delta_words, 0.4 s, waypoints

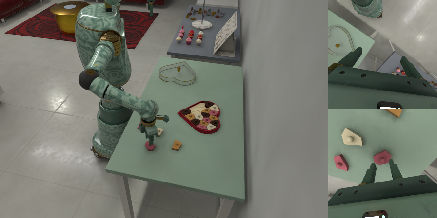R -67 912 783, 0 100 0, 40 1 -92, 37. L -92 623 1755, 0 100 0, -16 0 99, 110. Base. Camera 1842, 0 67 74, 100 -1 0

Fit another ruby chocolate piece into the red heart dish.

R down 32 tipaway 0 L right 0
